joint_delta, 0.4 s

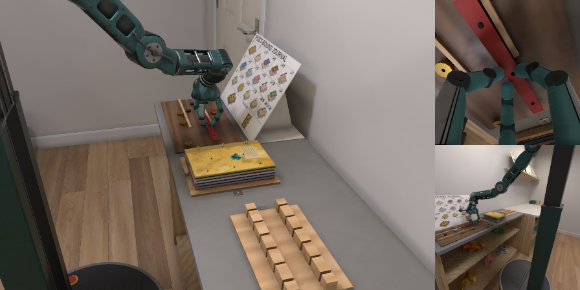R joints -23 32 47 40 -86 78, 473 241 35, 1 0 -100, 49 -87 0, 18, tips 0 -14 151, 17 10 153, -15 8 152. Torso joints 785. Base. Camera 212 -948 630, 21 84 -49, 97 -25 0

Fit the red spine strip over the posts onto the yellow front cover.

R555398759489486740485t500501499i494496497m503499499 B500500500
